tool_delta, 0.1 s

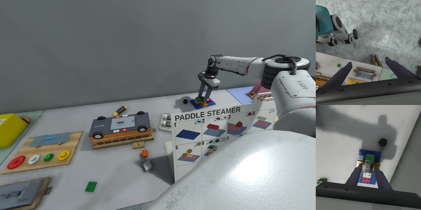R 310 482 585, 0 100 0, -33 0 95, 48. L -463 225 -165, 0 100 0, -84 0 -55, 128. Base. Head -33 43. Camera 530, 0 68 73, 100 0 0

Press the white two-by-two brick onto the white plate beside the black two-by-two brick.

R500500494 L500500500 B500500500 E500500
